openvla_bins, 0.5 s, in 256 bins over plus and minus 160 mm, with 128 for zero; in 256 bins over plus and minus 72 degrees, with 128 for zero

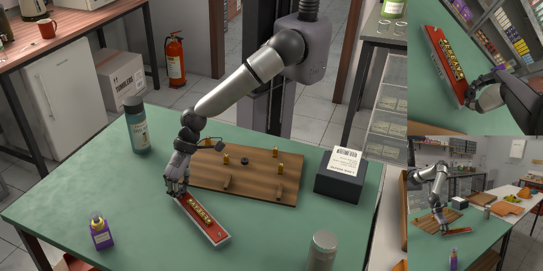R -62 153 989, 6 80 60, -58 52 -63, 17, tips 11 22 104, 19 52 105, 6 51 105, -9 34 52. Base. Camera 749, -5 -80 -59

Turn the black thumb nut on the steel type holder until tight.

128 128 128 131 176 164 8 128 128 128 128 127 128 128 128 128 128 128 126 128 128 128
